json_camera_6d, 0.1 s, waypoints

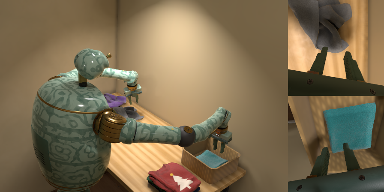R 392 279 1603, 4 87 50, -73 -31 61, 30. L -69 38 2064, 5 76 64, 94 -26 23, 35. Base. Camera 1041, 6 -91 -42
{"right": {"position": [0.392, 0.279, 1.603], "rotation": [-0.680, 0.392, -0.620, -0.732, -0.312, 0.605], "gripper": 0.030}, "left": {"position": [-0.069, 0.038, 2.064], "rotation": [-0.341, -0.593, 0.729, 0.939, -0.257, 0.230], "gripper": 0.035}, "base": [0.000, 0.000, 0.000]}

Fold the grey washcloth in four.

{"right": {"position": [0.385, 0.268, 1.597], "rotation": [-0.674, 0.389, -0.628, -0.738, -0.314, 0.597], "gripper": 0.030}, "left": {"position": [-0.059, 0.050, 2.071], "rotation": [-0.173, -0.648, 0.742, 0.983, -0.154, 0.095], "gripper": 0.035}, "base": [0.000, -0.001, 0.000]}
